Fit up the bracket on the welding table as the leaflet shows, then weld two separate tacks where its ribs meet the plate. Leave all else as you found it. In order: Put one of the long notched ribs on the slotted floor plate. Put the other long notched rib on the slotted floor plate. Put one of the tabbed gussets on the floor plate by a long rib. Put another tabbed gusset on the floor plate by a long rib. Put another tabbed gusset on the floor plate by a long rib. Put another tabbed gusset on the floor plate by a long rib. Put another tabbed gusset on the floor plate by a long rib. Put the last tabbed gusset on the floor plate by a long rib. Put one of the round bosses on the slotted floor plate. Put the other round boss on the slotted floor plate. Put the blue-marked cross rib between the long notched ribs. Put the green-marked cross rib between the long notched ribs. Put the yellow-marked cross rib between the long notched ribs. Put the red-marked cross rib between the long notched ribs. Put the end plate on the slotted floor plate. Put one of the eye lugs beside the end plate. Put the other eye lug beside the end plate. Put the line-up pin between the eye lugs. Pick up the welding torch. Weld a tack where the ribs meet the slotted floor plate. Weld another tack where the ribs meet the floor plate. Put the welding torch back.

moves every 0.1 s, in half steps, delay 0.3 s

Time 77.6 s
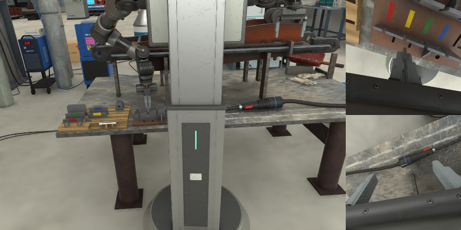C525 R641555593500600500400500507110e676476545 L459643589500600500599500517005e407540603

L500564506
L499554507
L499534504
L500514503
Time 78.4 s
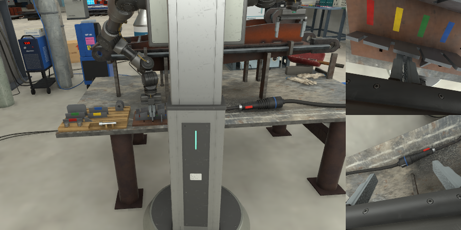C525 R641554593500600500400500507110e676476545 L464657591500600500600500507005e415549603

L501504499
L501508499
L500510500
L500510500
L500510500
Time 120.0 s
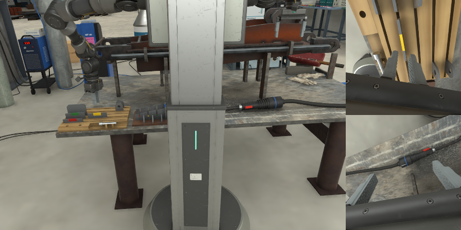C525 R641554593500600500400500507110e676476545 L386638599500600500533500594022e370517568

L411548493501468501500
L443538494499480501500
L469524497499488501500
L489510500501496501500
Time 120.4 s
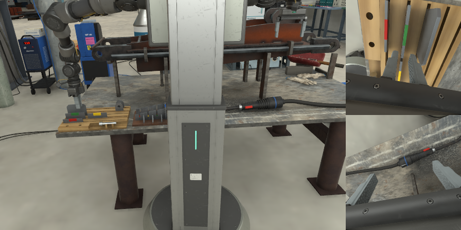C525 R641555593500600500400500507110e676476545 L358644597500600500501500600022e369519566

hold
hold
hold
L500512500
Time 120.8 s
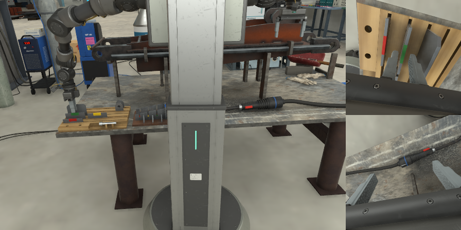C525 R641554593500600500400500507110e676476545 L352649596500600500493500600022e372526568

L503524500
L503536500
L501540501
L500534500
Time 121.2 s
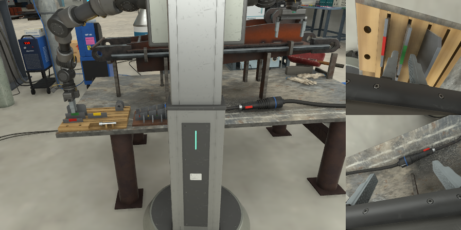C525 R641554593500600500400500507110e676476545 L352650596500600500494500600022e372526568

L500526500500500500478
L499514499
L500506500
L500502500
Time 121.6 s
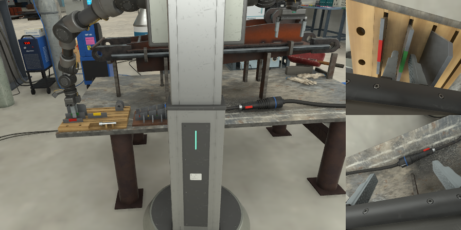C525 R641554593500600500400500507110e676476545 L352657596500600500494500600022e376533570

hold
hold
hold
hold
L501484499
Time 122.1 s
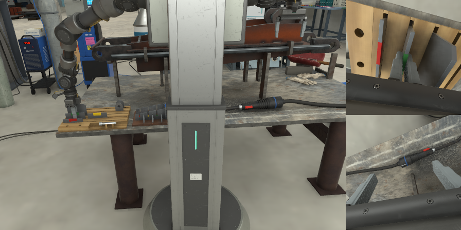C525 R641555593500600500400500507110e676476545 L352658596500600500493500600006e377535571

L503462500
L504426501
L516398501500504500500
L541398501500516500500
L571418506499528499500
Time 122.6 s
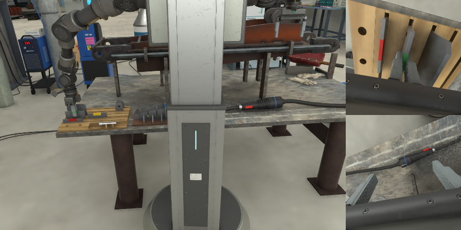C525 R641554593500600500400500507110e676476545 L353654596500600500494500600006e375532570

L600450510499538499500
L620478513499546499500e501486513
L629494513499550499500e510500530
L632496513499550499500e516508541
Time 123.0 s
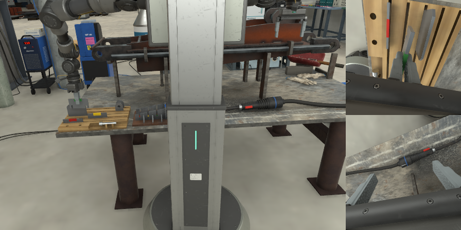C525 R641554593500600500400500507110e676476545 L363636597499600500507500600006e367516562

L630498508500550500500e520514545
L630498511501550499500e528520557
L632498510500550497500e535524564
L632498513499550499500e544528572
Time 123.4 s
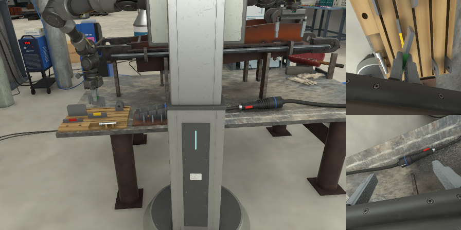C525 R641554593500600500400500507110e676476545 L386634599500600499537501593006e369515567

L629498513500550500500e554528579
L630498511500550500500e564530583
L629498510499548499500e575528586
L632498510500550497500e588528588
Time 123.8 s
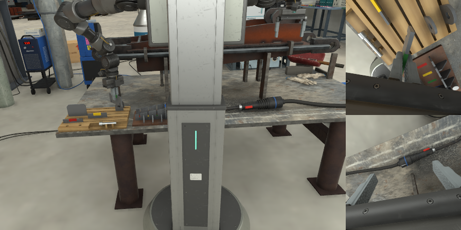C525 R641554593500600500400500507110e676476545 L416634602500600500571500571006e376520579

L632498510501550499500
L626498510500548500500
L617496510500544500500
L600498510500540500500
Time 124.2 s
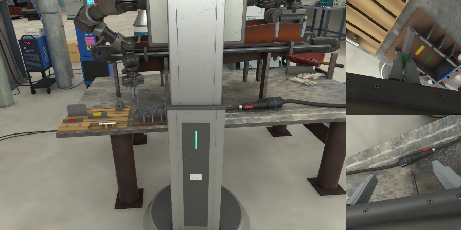C525 R641554593500600500400500507110e676476545 L443634604500600500591500541006e391526597

L572508507500528500500
L547520504500518500500
L520540500e528526503
L506554500e520532494
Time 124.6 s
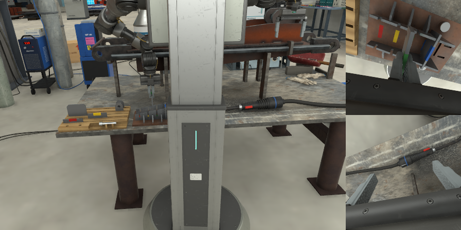C525 R641555593500600500400500507110e676476545 L466635606500600500599500512006e412531611

L500550500
L500532500
L499514499
hold
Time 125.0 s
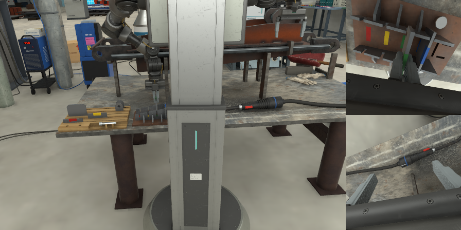C525 R641554593500600500400500507110e676476545 L470644606500600500600500507006e420536613

hold
hold
hold
L500500503
L501504501
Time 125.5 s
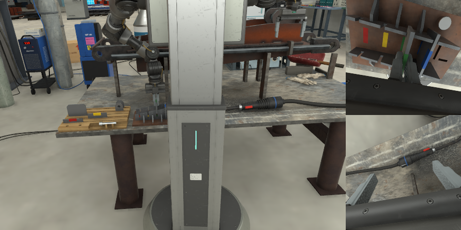C525 R641555593500600500400500507110e676476545 L470647606500600500600500507006e420539611

L501508501500502500500
L500508500
L500508500
L501508499
L501510499
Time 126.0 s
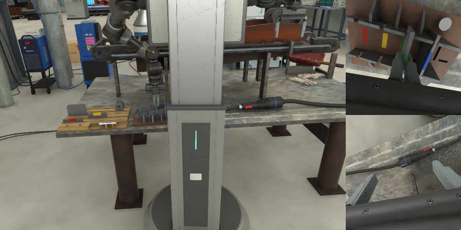C525 R641555593500600500400500507110e676476545 L470648606500600500600500506006e421540611

L499510499
L499508499
L500508500
L500508500
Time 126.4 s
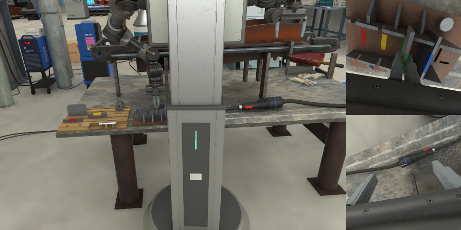C525 R641555593500600500400500507110e676476545 L470650606500600500600500506006e421541611

L500508500
L500508500
L500510500
L500510500
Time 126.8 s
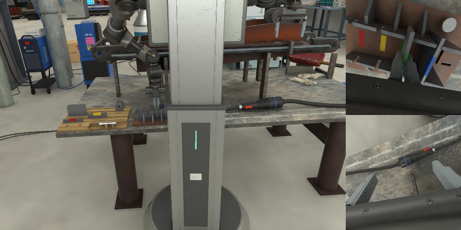C525 R641555593500600500400500507110e676476545 L470652606500600500600500506006e422543610

L500510500
L500508500
L500508500
L500508500
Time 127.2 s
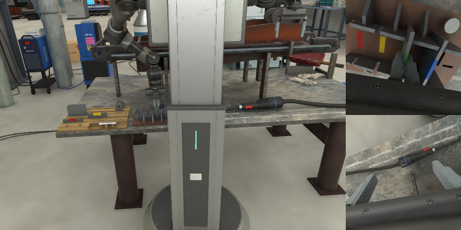C525 R641555593500600500400500507110e676476545 L470655606500600500600500506006e422544610

L500506500
hold
hold
L500500500500500500516
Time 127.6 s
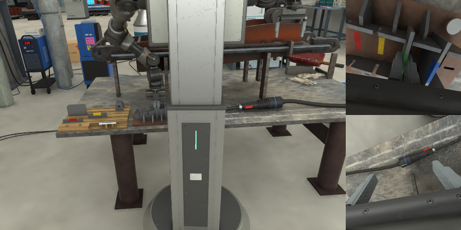C525 R641555593500600500400500507110e676476545 L470657606500600500600500506006e423546609

hold
hold
hold
L499498499
L499486499
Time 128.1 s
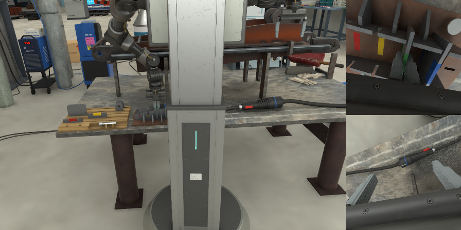C525 R641554593500600500400500507110e676476545 L470657606500600500600500506006e423546609

L499468499
L497440500500498500500
L489424500500494500500e473450516
L470432499500484500500e459452504
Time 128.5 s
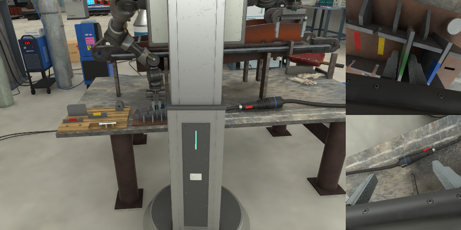C525 R641555593500600500400500507110e676476545 L470657606500600500600500506022e423545609

L446454494500472500500e441462486
L421476492500458500500
L401492492500448500500
L391500490500444500500
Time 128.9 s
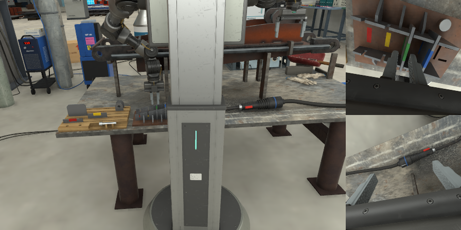C525 R641555593500600500400500507110e676476545 L468645606500600500600500509022e417537611

L390500489500442500500
L391500487500442500500
L391500487500442500500e426472432
L390502489500444500500e435470435
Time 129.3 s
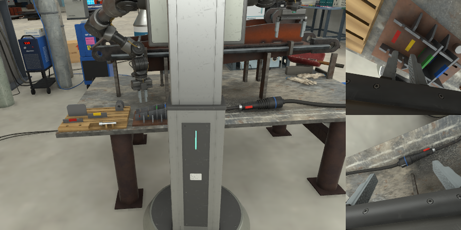C525 R641555593500600500400500507110e676476545 L448640604500600500590500544022e399532602

L388506490500444500500
L391514490500444500500
L391520490500442500500
L391522490500442500500
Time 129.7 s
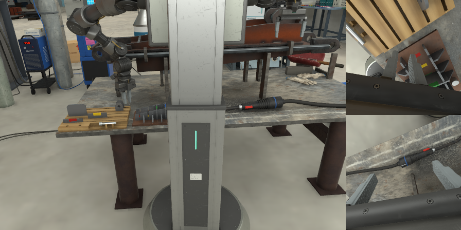C525 R641554593500600500400500507110e676476545 L429640602500600500568500573022e383527588

L393524489500444500500
L402524490500450500500
L417524493501456501500
L441520494501468501500
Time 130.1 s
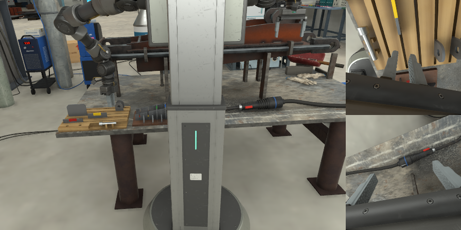C525 R641554593500600500400500507110e676476545 L406644600500600500533500594022e375524575

L462518496500480500500
L484510499500492500500
hold
L500500500
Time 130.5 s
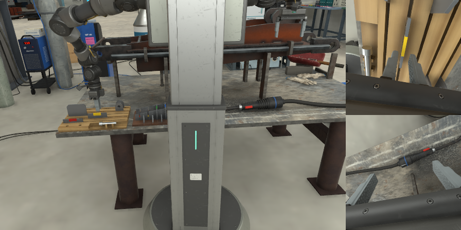C525 R641554593500600500400500507110e676476545 L386649599500600500497500600022e373525570

hold
hold
L501510499e506504511
L503522500
L501532501
